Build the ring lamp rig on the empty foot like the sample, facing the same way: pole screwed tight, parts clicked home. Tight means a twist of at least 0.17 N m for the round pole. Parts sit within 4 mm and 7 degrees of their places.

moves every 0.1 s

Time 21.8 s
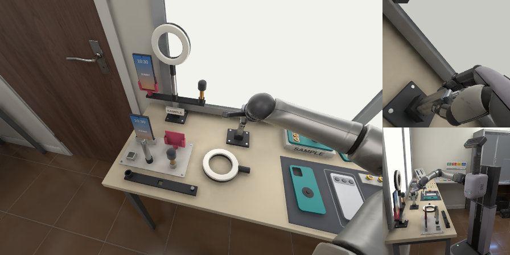C547 R548616363499600503523498597013t512527604i518553605m504553604r491536547e596565285 E490548

R500519500t508542471m499478488
hold
Ri496476489m499478488
R499518501
R499517501
R499511500
R499505500
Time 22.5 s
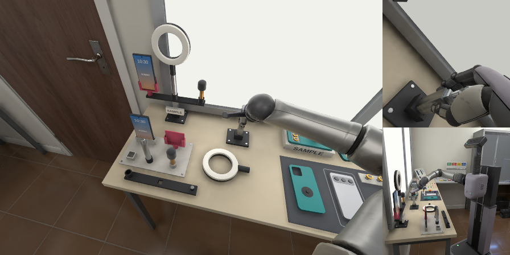C547 R548616364499600503523497597013t513527603i520553605m506553604r491536547e596565286 E490548

R499502501
R499499500
R499499500
hold
R498499500
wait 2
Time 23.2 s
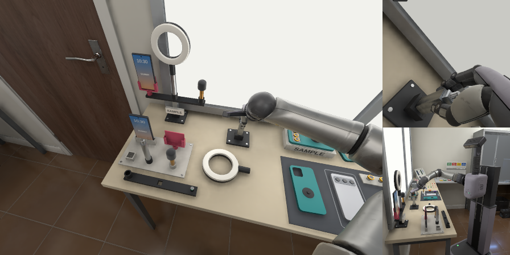C547 R548616362499600501523499597014t513527604i520553605m506553604r491536547e595564284 E490548

Rt503525489i498487495m499488495
Rt500501500i500499500m500499500
Rt500499500i500501500m500501500
Rt500498500i500503500m500503500
Rt500498500i500504500m500504500
Rt500492500i500508500m500508500r500499502
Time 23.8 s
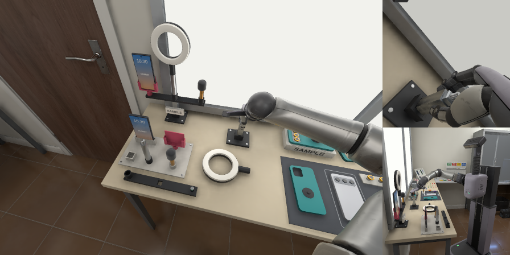C547 R548616362499600501523499597021t513523604i520557605m505557605r491536547e595564284 E490548

Rt500484500i500515500m500516500r500499504
R500499500t500484500i500514500r500498506
Rt500490500m500509500r500499505
Rr500499504
Rr500500503
hold
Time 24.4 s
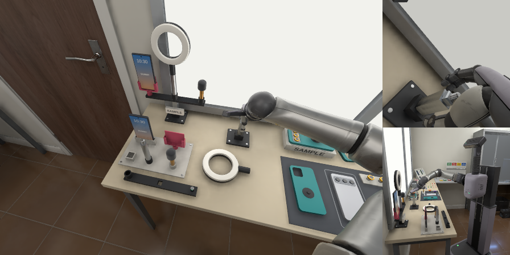C547 R548616362499600501523499597052t513507604i520572605m506572605r491534555e595564284 E490548

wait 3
R499499499
R499492499
R499481499
R497468497500502500500
R493459493500507500500
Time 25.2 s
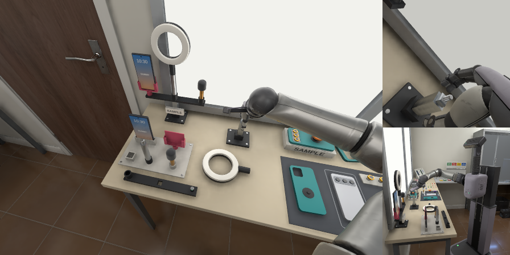C547 R548611362499600501524499597052t513507604i520572605m506572605r491534555e595563283 E490548

R484462484500516500500
R472474474500528500500
R463488465499538500500e472482527
R458498460500543499500e464483533
R457502458500545499500e455480535
